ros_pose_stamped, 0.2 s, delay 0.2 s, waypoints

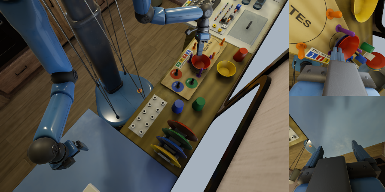R 399 -431 943, 0 0 -100, 0 -100 0, 94. L 362 421 841, 40 -32 -86, 67 -53 51, 3. Base. Camera 644 -232 1671, -32 24 -91, 66 75 -3
right_pose: {position: {x: 0.3990, y: -0.4313, z: 0.9433}, orientation: {x: 1.000, y: 0.000, z: 0.000, w: 0.000}}
right_gripper: {position: 0.0940}
left_pose: {position: {x: 0.3622, y: 0.4207, z: 0.8408}, orientation: {x: 0.867, y: 0.421, z: 0.117, w: 0.240}}
left_gripper: {position: 0.0032}
base: {forward: 0.0000, left: 0.0000, turn_left: 0.000}

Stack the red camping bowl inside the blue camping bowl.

right_pose: {position: {x: 0.3985, y: -0.4314, z: 0.9426}, orientation: {x: 1.000, y: 0.000, z: 0.000, w: 0.000}}
left_pose: {position: {x: 0.3621, y: 0.4209, z: 0.8407}, orientation: {x: 0.868, y: 0.418, z: 0.117, w: 0.242}}
left_gripper: {position: 0.0302}
base: {forward: -0.0001, left: -0.0003, turn_left: 0.000}
